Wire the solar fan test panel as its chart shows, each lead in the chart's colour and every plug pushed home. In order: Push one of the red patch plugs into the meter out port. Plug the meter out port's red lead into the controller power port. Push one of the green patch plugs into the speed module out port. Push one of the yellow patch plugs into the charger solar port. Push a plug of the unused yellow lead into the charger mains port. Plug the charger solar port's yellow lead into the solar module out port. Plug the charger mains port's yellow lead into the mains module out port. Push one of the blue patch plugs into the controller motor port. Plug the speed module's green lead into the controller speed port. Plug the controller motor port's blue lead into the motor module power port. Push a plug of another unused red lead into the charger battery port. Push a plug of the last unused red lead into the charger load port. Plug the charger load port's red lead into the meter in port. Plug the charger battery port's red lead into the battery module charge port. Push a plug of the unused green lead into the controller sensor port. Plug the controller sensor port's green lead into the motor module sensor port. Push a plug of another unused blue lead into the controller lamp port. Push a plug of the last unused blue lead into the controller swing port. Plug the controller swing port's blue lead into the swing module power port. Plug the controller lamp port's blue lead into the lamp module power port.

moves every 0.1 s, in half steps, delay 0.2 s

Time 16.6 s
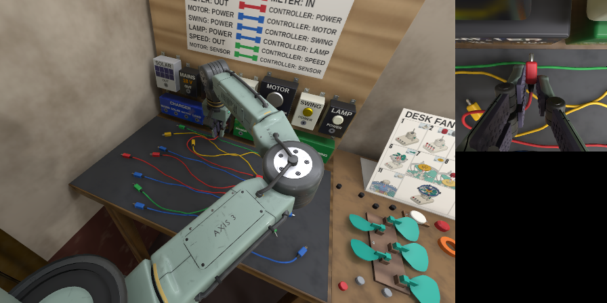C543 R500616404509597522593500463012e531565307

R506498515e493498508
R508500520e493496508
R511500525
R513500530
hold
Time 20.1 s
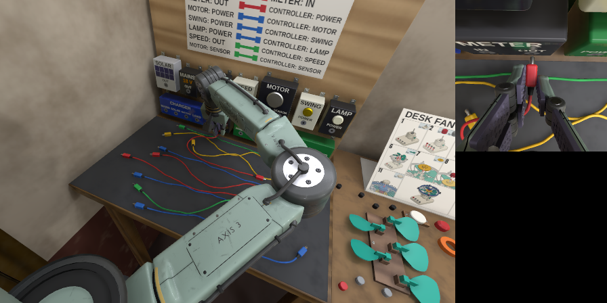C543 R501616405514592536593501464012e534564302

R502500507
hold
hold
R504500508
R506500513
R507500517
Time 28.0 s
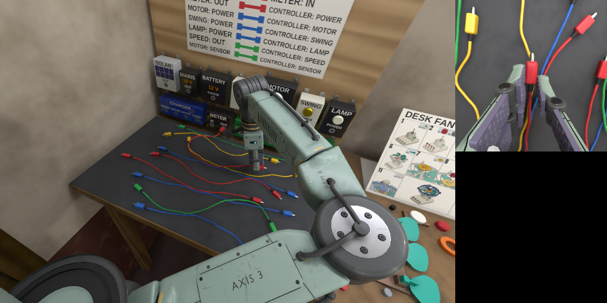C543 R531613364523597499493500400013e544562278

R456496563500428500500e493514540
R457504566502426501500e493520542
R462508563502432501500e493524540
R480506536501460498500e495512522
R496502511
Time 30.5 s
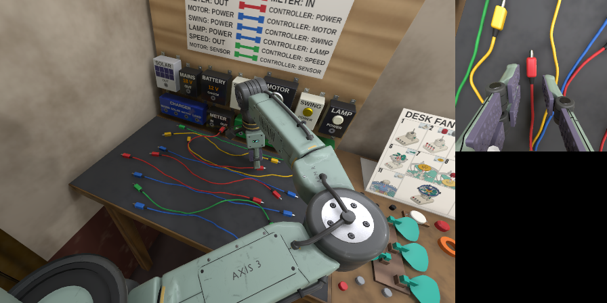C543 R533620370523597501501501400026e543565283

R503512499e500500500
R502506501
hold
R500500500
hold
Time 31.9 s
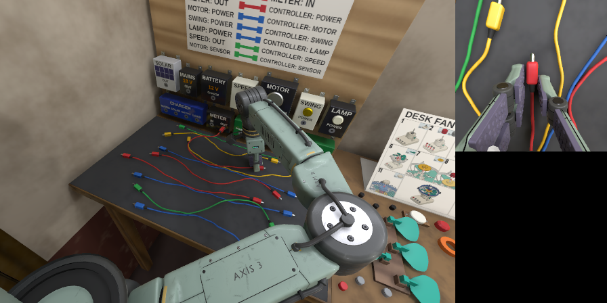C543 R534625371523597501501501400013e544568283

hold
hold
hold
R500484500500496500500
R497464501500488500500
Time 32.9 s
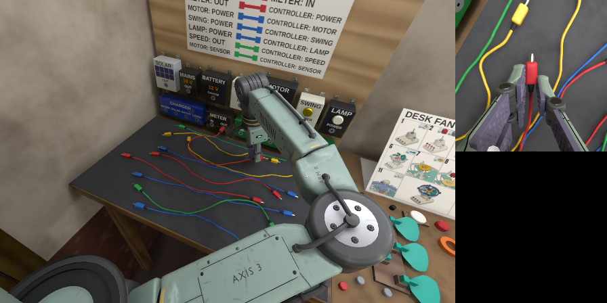C543 R531613373522597506528500404012e543564282

R443504557500434500500e491518541
R454514563502434501500e492526544
R467522567502434501500e492532544
R488524557500444500500e493530534
R503522543503458499500e497526522
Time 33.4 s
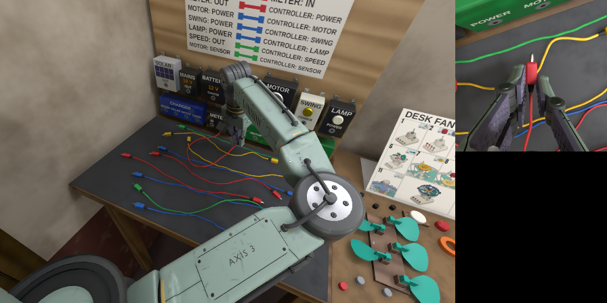C543 R517612388514597518580500440012e540567292

R507512523503476499500e499514508
hold
R501500498500500500500
hold
hold
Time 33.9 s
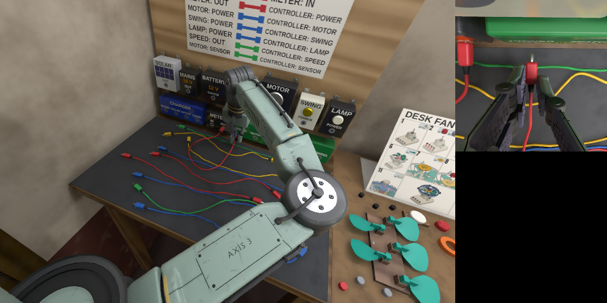C543 R517616396509597522593500462012e539572298

hold
R502500507500498500500
R506500515
R507500517
R506500515
R506500515
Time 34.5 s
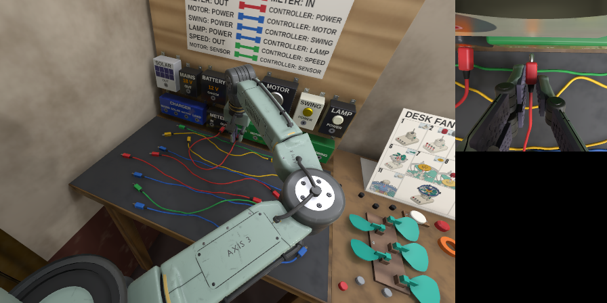C543 R518616398509597522593500463012e539572299

R508500515
R507500517503498499500
R507500517
R504500514
hold
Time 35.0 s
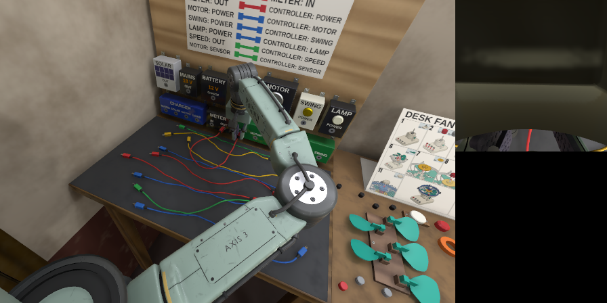C543 R519616401509597521593500464012e537573302

hold
R503500505
R499500497
R499500497
hold
hold
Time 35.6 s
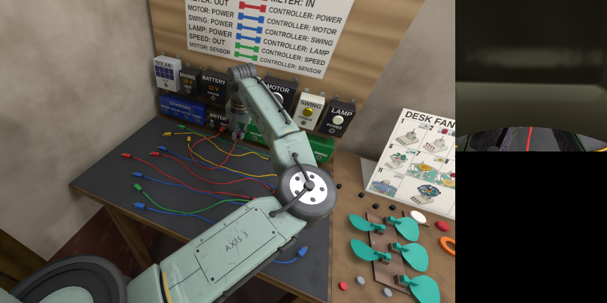C543 R519616401509597522593500464012e538573302

R498500499500500500540
R500500500500500500540
R500498500499500502540
R499496497499500502540
R496484488500500500540
R489470477501498498540e503478484
R475472475499480497537e504480482
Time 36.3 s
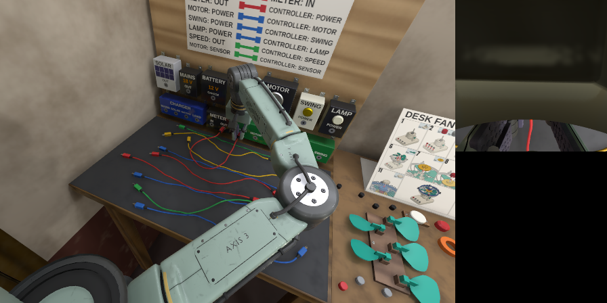C543 R519616400508597522593500464013e538573301

R458482480497462497500
R439492501497446497500
R421496523497436495500
R410496536498432493500e471504551
R412494538498432493500e463498555
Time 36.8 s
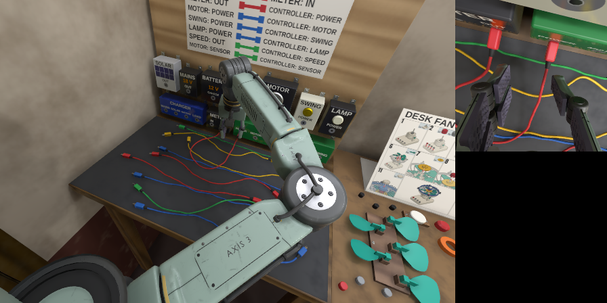C543 R510610396505597523599498488052e538571300

R418494538500436494500e461500555
R417496540500436494500e460506552
R415498540502434494500e454504557
R414498539502432494500e450506555
R420504537504436495500e452510551
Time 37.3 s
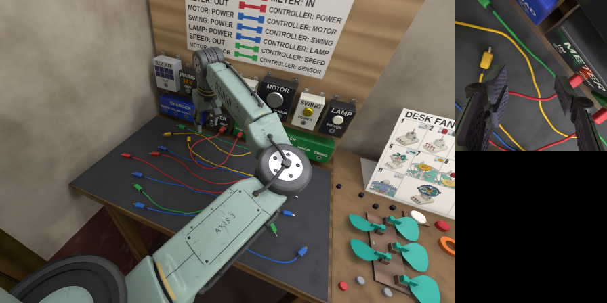C543 R486609406497597522587492549055e528571315

R423512536504438495500e453514546
R445524526504450495500e469518530
R473528512505464497500
R492518504502480501500
R499506502502494501500
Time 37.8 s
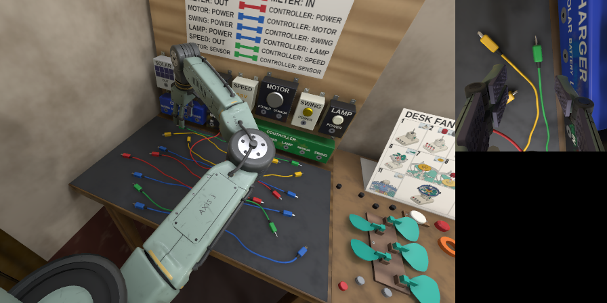C543 R466611416489597520545487588055e515574327

R499500502
R500500500
R500504500
R497520503
R493538508
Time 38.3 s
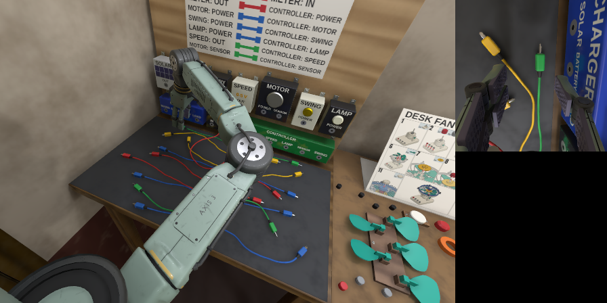C543 R464614416488597520537485592055e516576328

R493542508
R496532507
R497520503
R497512501
R499506502
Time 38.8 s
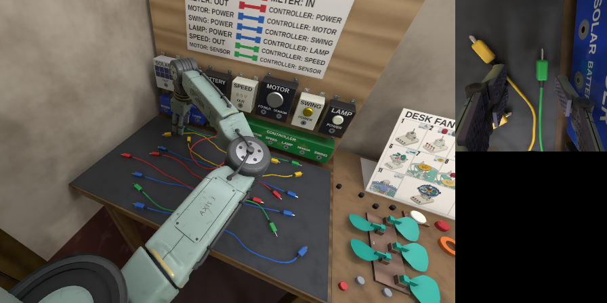C543 R463622418488597520537485592055e515581329

hold
hold
R503502505500500500460e497494501
R506504513500500500460
R507504517500500500460
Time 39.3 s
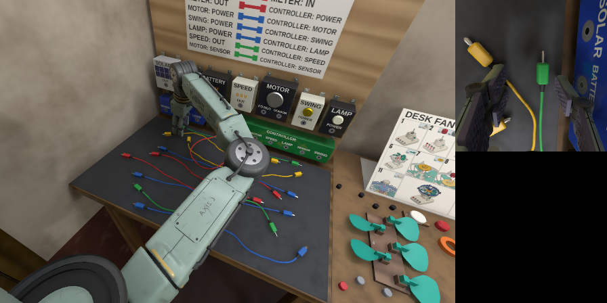C543 R463623418488597520537485592055e515582329

R505506516500500500460
R505506510500502500460
R503504505500500500463
hold
hold
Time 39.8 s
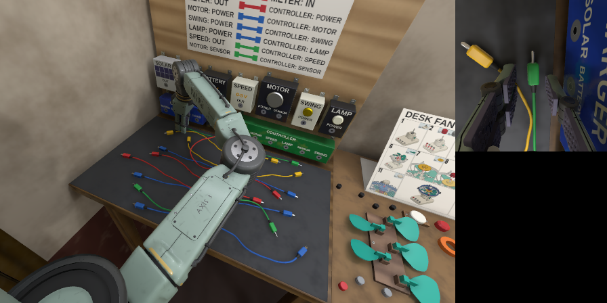C543 R464624421488597520538486592028e513581331

R500500500
hold
hold
R501482498500504500500
R503462497500512500500
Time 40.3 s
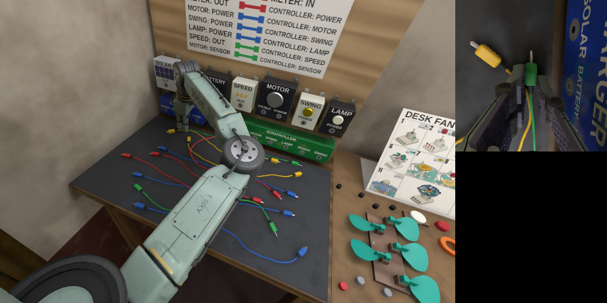C543 R464624422488597520537486592012e513582331

R512440489499528502500
R525430481497546501500e508452484
R545428466495558503500e520448471
R561432455494564504500e532454460
R572442448494566504500e539460452
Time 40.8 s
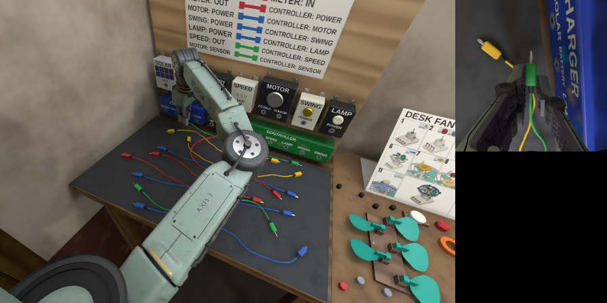C543 R467613419491597521556487582012e514575329

R575450445496564505500e542468449
R578454443496566505500e541470444
R583456441496568507500e538468441
R582456443498566508500e534468442
R583456445498566506500e529470442
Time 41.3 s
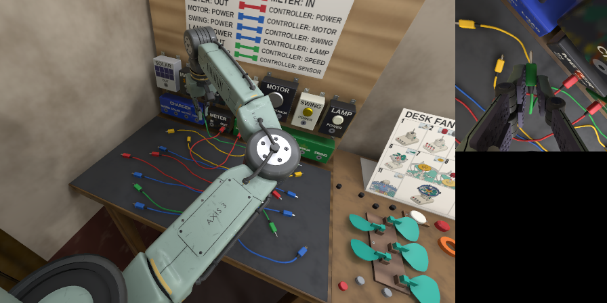C543 R486597405500598521594493535012e525564315

R581462459498562506500e519474456
R577470477498558506500e510480470
R556484504501544504500e497488495
R533496521500530500500
R512502521501516498500
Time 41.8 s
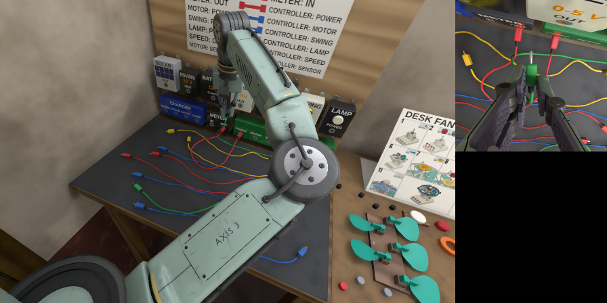C543 R508586393505598518597499476012e532557302

hold
hold
hold
R504502508503500499500
R508502515505500497500
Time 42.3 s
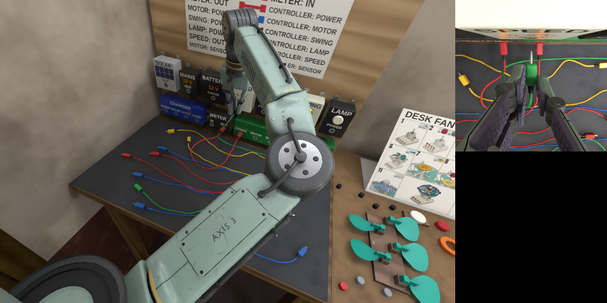C543 R513586397508598518592500462012e530557304

R507502517504500499500
R506500515
R504500512
R506500513
R506500515
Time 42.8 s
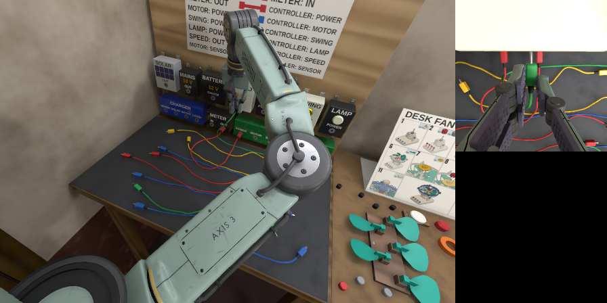C543 R514586400508598520592500462012e529557305

R506500515
R507500517
R507500517
R506500513
hold
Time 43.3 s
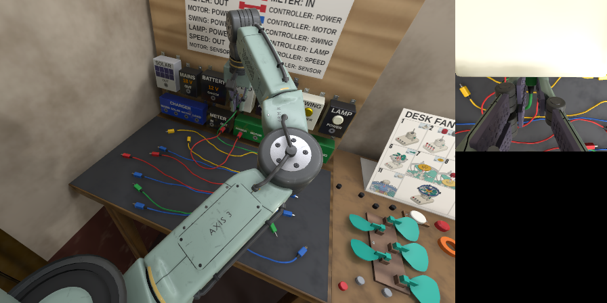C543 R515586403508598519593500462012e527558308

hold
R501500504
R499502497
R497500495
hold
